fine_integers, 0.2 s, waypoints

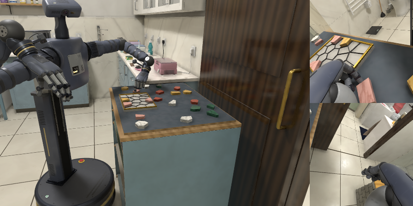R 367 -494 1099, 0 0 -100, 100 0 0, 96, tips 15 -12 123, 21 106 124, 4 106 125, -13 107 122, -28 104 102. L 366 304 871, -20 -1 -98, 2 100 -2, 28, tips 15 -16 124, 15 -75 126, 6 -44 73, -10 -40 66, -21 -39 59. Base. Camera 869 -1061 1334, -25 90 -36, 96 27 1
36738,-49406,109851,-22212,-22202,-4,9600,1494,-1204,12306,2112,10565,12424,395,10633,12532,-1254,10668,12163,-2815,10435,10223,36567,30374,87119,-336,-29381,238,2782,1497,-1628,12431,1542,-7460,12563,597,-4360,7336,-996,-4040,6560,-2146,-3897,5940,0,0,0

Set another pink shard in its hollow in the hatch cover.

36731,-49426,109843,-22212,-22203,-6,9600,1492,-1201,12307,2113,10562,12425,393,10631,12533,-1256,10666,12164,-2816,10434,10224,36558,30372,87136,-337,-29380,238,1206,1570,-2747,12330,1604,-6348,12358,596,-4357,7093,-996,-4040,6306,-2046,-3997,5640,8,0,5
